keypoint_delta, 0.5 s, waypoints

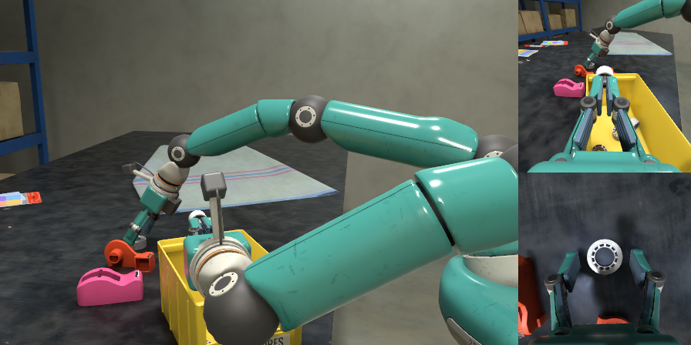R -278 412 1129, -51 85 14, 26 0 96, 64. L -78 237 666, -27 0 96, 96 0 27, 4. Camera 444, 0 23 97, 100 0 0

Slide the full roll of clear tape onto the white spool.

R492511501501500500501500501 L499500500499500499507500502
